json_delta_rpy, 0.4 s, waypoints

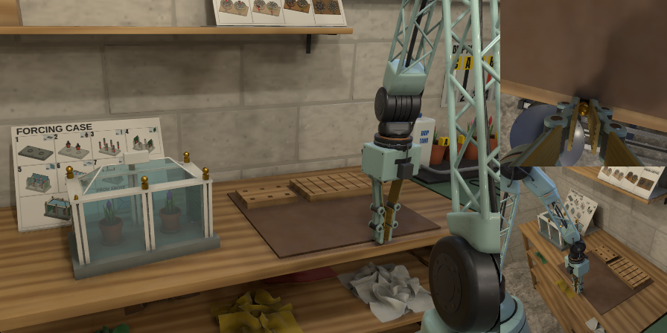R 269 -392 33, 0 -1 -100, -56 -83 1, 15. Camera 74 658 550, 47 -83 -32, -87 -49 1

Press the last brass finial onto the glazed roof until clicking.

{"arm": {"position": {"x": 8.0, "y": 7.0, "z": 27.5}, "grip": 0.00}}
